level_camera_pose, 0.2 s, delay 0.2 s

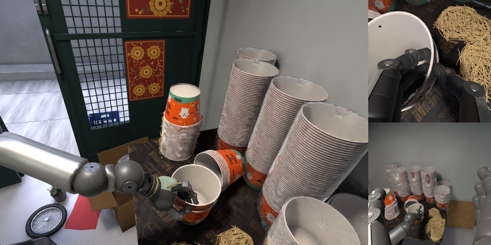R -294 -52 31, 89 7 45, 45 0 -89, 126, tips 0 -75 145, 23 74 147, 0 74 147, -23 74 147. L 59 572 360, 69 71 16, -9 30 -95, 0, tips 0 11 144, 23 -7 147, 0 -6 146, -23 -9 146. Camera 716, 5 59 81, 100 -8 0
R426487258589507545545500411126t500500500i500500500m500500500r500500500 L515643340569571516491530405000t500500500i500500500m500500500r500500500

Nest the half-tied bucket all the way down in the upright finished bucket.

L515643340569571516491530405026t500514500i500487499m500486500r500489500
